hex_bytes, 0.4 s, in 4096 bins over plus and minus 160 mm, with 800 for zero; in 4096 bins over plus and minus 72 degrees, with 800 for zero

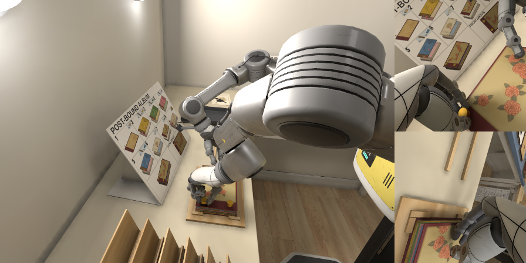R 99 546 667, 17 64 -75, 77 39 50, 8, tips 17 38 135, 26 63 136, 7 63 135, -11 44 71. L 41 549 517, 0 100 0, 86 0 -50, 12, tips 16 -35 134, 26 -63 136, 6 -64 135, -11 -47 60. Base. Camera 1411, 2 52 86, 100 -4 0

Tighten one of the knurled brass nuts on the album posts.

800800800800800800DFD80080080080080080080080080080080080080080080080180180CD777F483E8067FE7CA8068027C9803800800800800800800
